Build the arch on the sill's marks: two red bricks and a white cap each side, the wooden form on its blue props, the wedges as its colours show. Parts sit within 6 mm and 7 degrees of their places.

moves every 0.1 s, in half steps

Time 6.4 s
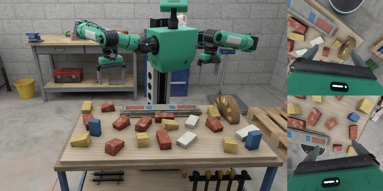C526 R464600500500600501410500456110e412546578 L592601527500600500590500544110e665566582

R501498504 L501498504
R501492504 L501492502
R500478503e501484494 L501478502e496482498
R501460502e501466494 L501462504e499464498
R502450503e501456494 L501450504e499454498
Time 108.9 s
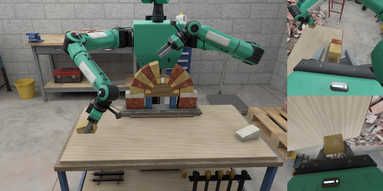C526 R440639458449586502497501400052e414556523 L525570527424564492490501599070e651572537

R611426545499498476500e500466503 L576482468504464482500
R613428545500498473500e501468504 L598516454505452476500
R613432545500498470500e501474504 L607538453510444473500
R613430545501498467500e502478503 L603544454513440470500
R613430545501498464500e500484503 L596544458516438471500
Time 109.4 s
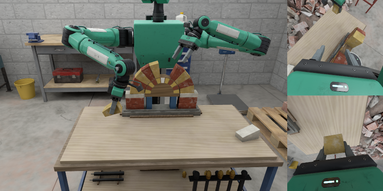C526 R470620469473596501499501400052e413547525 L550576515450581468446500584070e663562547

R613432545500498463500e503488500 L591546462521436472500
R613430545500498463500e504490499 L589546466525434474500
R613430545501498462500e512488496 L586548468528432477500
R615430547501498462500 L581546472528432481500
R616430549500498463500 L579544476531432485500
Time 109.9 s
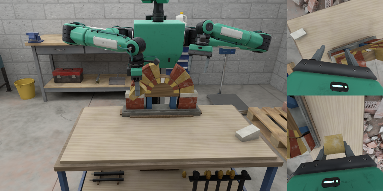C526 R497605479503600501501501400052e414543525 L571587506485594470410499544070e665559550

R615430551501498464500e522496489 L576542478534432489500
R614430553501496464500e522496489 L572542479537434493500
R613430555501496464500e528494487 L568542482536434498500
R611432559502498466500e532492486 L566542481536432501500
R608436569503498470500e536490485 L564540482535432507500
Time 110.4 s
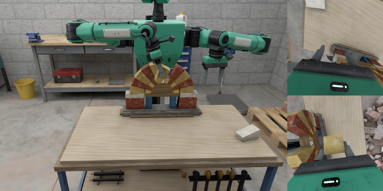C526 R529586494535594502503501400052e420541523 L592600499499600503403499476070e666562551

R599446576501498474500e536492485 L561540482534434512500
R571472589501498477500e517500492 L559540479532434516500
R540498600501500482500e497506500 L558540477529434519500
R514518609502500489500e488506504 L555540474527434523500
R501526612501500494500e491502504 L556538471522434526500
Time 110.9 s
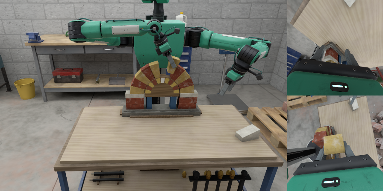C526 R542584519549587502504500400052e423539522 L608611492472593523435499424070e671568558

R495524594e492500503 L559540469519434528500
R494516566e497498502 L559542466515436531500
R496506535 L561546462512436533500
L566546458509436533500
L571546455505438534500
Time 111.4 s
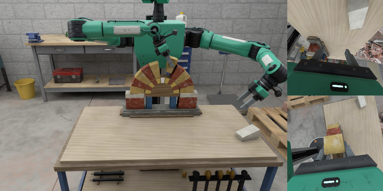C526 R542587531549587503504501400052e422538522 L626623481437577506489499401070e677576569

R498498501 L574552452501442532500
L576554451496448528500
L570556453495454524500
L544552465496470515500
L516546478496484508500
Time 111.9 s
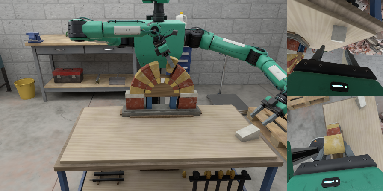C526 R542587531549587503504501400052e422538522 L643638470425562478528500404070e677585574

L497524490497494502500
L496506498
hold
hold
hold
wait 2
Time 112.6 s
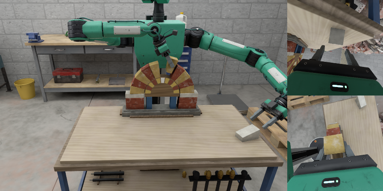C526 R542587531549587503504501400052e422538522 L643640469425561476530499405070e677587573

hold
R495496504 L495496504
L495494504
R495498504
hold
hold
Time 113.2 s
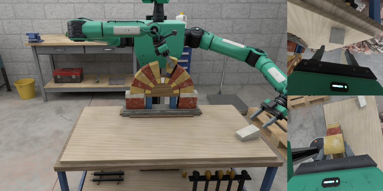C526 R542587531549587503504501400052e422539523 L642640469425561476530499405070e677587573

hold
R498506501 L486518498500498500500
R500516503499498498500 L478536494
R498520504 L474546492500498500500
R497518502 L475542493
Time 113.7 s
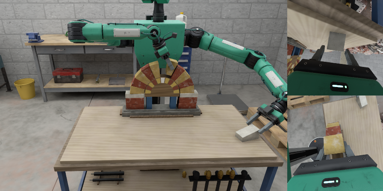C526 R542591531550587503505500400052e422541522 L638648467425561475531499405070e675590571

R497516502 L479538495
R497514502 L483530498
R497508502 L487522500
R497506502498500501518 L490512500498498501460
L496504501500498500460
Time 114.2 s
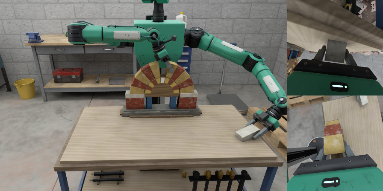C526 R541594531549587502505500400062e422542522 L635655466425561474532499405052e673594570

R500500503500500500500 L498498501500500500460
L498498501499500498490
R497494502 L498494501499500498490e499492496
R490476503 L500474503500500500490
R482452503 L497448502500504497500
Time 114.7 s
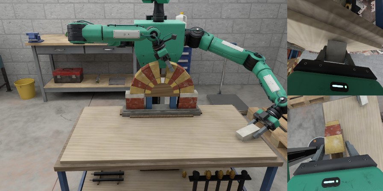C526 R541591530549587503505500400070e421542522 L635652466425561475532499405052e673592570

R476424505e480464520 L477420509501514494500
R471410501e478460524 L457406519502528489500
R456430491500500503500 L435410526501542482500
R436466478500500507500 L418418531501554477500
R410504462500500513500 L414426532501562474500
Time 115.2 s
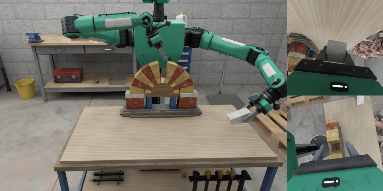C526 R529576527546589502505500400070e412535529 L621632472431573501497498400052e673582565

R390530452499500516500e430528540 L418430531497568472500
R380546449500500520500e429530542 L423434530494570472500
R377552449499500523500e438530541 L427436529490572473500
R379556451498500524500e447528539 L432438526485572474500
R380558449497500527500e455526536 L434440522482572476500
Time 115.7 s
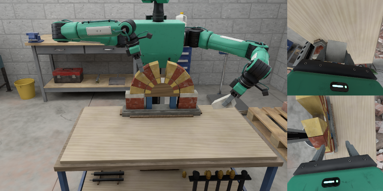C526 R498589514529596502505501400070e395543540 L602616479464589528437499422052e663572549

R380560449497500527500e462524533 L434442519479574478500
R381560447497500527500e465524531 L436444518476574481500
R382562448496500525500e471522529 L435442516474574485500
R386564450498502524500 L436442515472574489500
R393566453497502520500 L435444513472574493500
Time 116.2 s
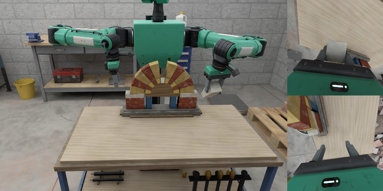C526 R467605500507600501505501400070e385549550 L585602483496598518402500481052e653562538

R405568459499500516500 L434444512470572497500
R440564473498500511500 L432444513471572501500
R473554487 L431444514471572504500
R493530498 L429444515472572509500
L426442518472572513500
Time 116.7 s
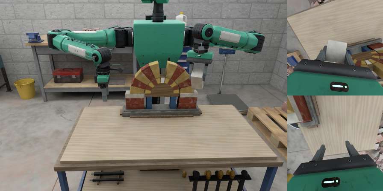C526 R455619495501600501505501400070e382556553 L565588486496600492411501546052e647556534

L419440522476572518500e482486489
L416438525477572519500e482488489
L413438527481572522500
L411438534485570524500
L408438544488566524500
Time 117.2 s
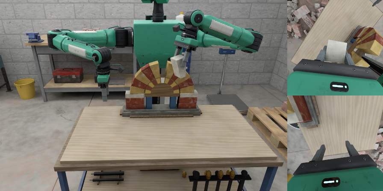C526 R455619495501600500505500400070e382556553 L542573494469594485458501591052e642554531

L412444556491560524500
L430468574495552524500
R502498503 L455494593497542520500
L479516610500528513500
L493528615502514506500
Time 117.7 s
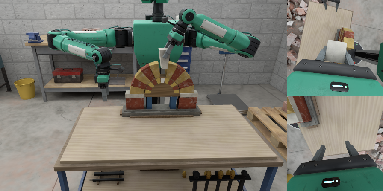C526 R456619495501600500505500400070e382556553 L528570516451587496495502600052e638559528

L500526597
L501516569
L502508536
L502502513500500500500
hold
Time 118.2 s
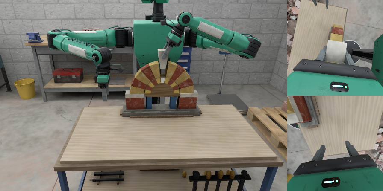C526 R456619495501600500505500400070e382556553 L528574528451587497497501600052e640561529

hold
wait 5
R504498502 L505498504
R506496501
L505496504
hold
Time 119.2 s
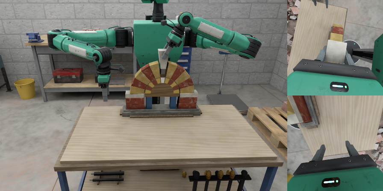C526 R456618495501600500505500400070e382556552 L528574528451587497496501600052e641561530

hold
L502518503501500502500e508512504
L501540504e513524508
L504546505
L504540505
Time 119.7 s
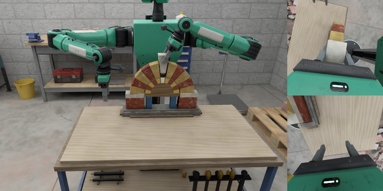C526 R456618495501600500505500400070e382555552 L528581529450587498496500600052e642565531

L502528503
L500520503500500500518
hold
hold
hold
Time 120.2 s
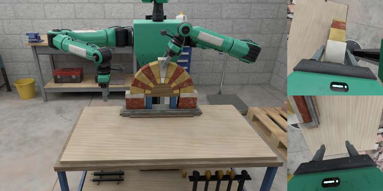C526 R456618495501600500505500400070e382555552 L528586529450587498497500600070e643568531

L504496502
L508482501
L514464502
L522438503
L530416503
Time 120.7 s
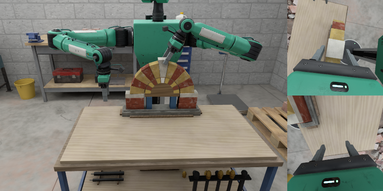C526 R456619495501600500505500400070e382555552 L531579529450587498496500600070e644564532

L531400505
L528392504
L524394502
L520406503
L515426504
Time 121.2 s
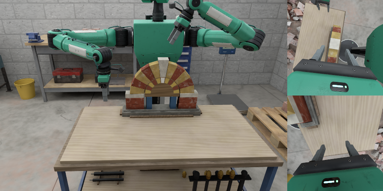C526 R456618495501600500505500400070e382555552 L538552529450587498497500600070e645550533

L511448504
L507474502
L504490502
hold
hold
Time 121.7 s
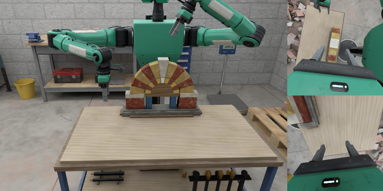C526 R456618495501600500505500400070e382555552 L539545529450587498497500600070e645546534

hold
hold
hold
hold
hold
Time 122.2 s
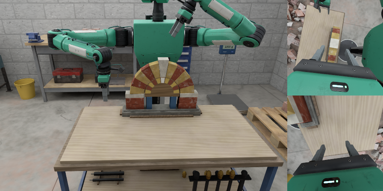C526 R456618495501600500505500400070e382555552 L539545529450587498497500600070e645546534

done
